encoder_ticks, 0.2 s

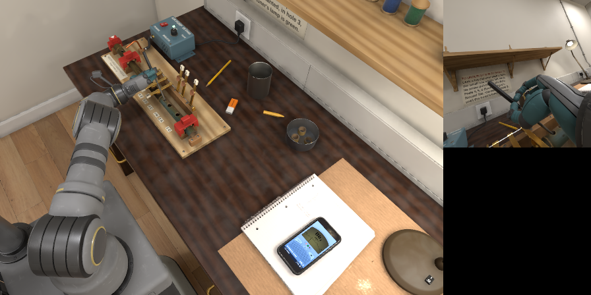R joints -51 85 30 59 44 -97 13, 462 465 127, 88 43 -21, 48 -74 47, 0, tips 15 30 90, 17 45 92, 5 38 52. Torso joints 551. Base. Camera 157 -303 884, 33 45 -83, 80 -60 0
1467,3010,2387,2717,2552,950,2196,0,15,30,90,17,45,92,5,38,52,551,0,0,2048

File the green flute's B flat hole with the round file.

1484,2993,2364,2779,2518,979,2214,0,17,37,86,17,38,88,5,38,52,551,0,0,2048
